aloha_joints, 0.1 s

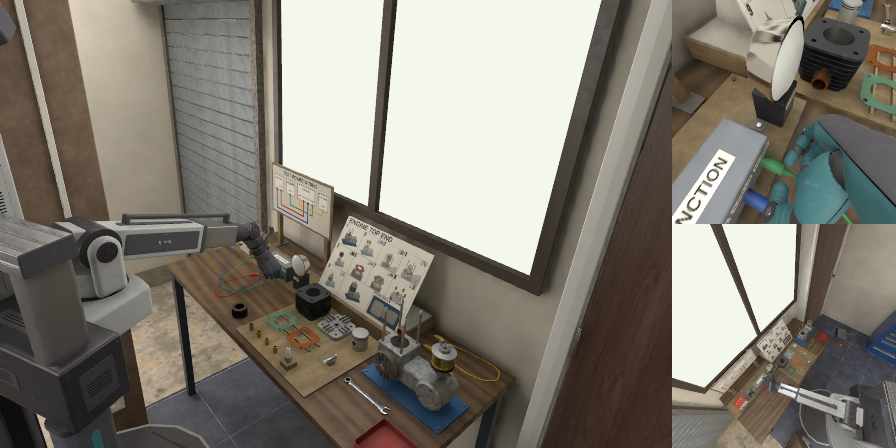R joints 10 73 135 156 58 -53, 706 -171 819, 53 15 -83, -36 -85 -39, 6, tips 17 30 104, 18 65 105, 7 36 85, -9 31 77, -18 33 69. Torso joints 706. Base. Camera -615 -978 1729, 84 35 -40, 40 -92 4
[0.170, 1.266, 0.135, 2.720, 1.015, -0.932, 0.07, 0.017, 0.030, 0.104, 0.018, 0.065, 0.105, 0.007, 0.036, 0.085, -0.009, 0.031, 0.077, -0.018, 0.033, 0.069, 0.706, 0.000, 0.000, 0.000]

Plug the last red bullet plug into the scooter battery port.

[0.068, 1.268, 0.129, 2.593, 1.108, -0.760, 0.06, 0.017, 0.029, 0.104, 0.018, 0.066, 0.105, 0.006, 0.036, 0.086, -0.009, 0.031, 0.077, -0.018, 0.032, 0.071, 0.706, 0.000, 0.000, 0.000]
